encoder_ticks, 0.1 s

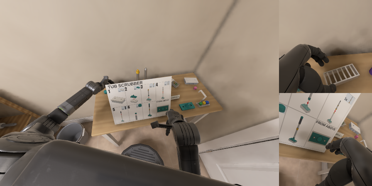R joints -9 1 -30 144 -21 -100 19, 284 -100 909, 0 0 -100, 100 0 0, 96, tips 15 -12 123, 21 106 124, 4 106 125, -13 107 122, -28 104 102. L joints 17 47 -27 87 33 -37 71, 546 351 828, 33 -47 -82, -82 -57 0, 52, tips 15 -13 124, 24 -81 126, 6 -80 125, -10 -40 66, -21 -39 60. Torso joints 351. Base. Head 12 52. Camera 67 18 1435, 60 13 -79, 21 -98 0
1944,2059,1703,3681,1806,909,2259,96,15,-12,123,21,106,124,4,106,125,-13,107,122,-28,104,102,2245,2587,1745,3040,2428,1622,2858,52,15,-13,124,24,-81,126,6,-80,125,-10,-40,66,-21,-39,60,351,0,0,2048,2186,2640

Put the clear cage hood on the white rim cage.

1944,2059,1703,3681,1806,909,2259,96,15,-12,123,21,106,124,4,106,125,-13,107,122,-28,104,102,2238,2573,1751,3031,2406,1626,2871,52,15,-14,125,24,-81,126,6,-80,125,-10,-41,66,-21,-39,60,351,0,0,2048,2187,2640
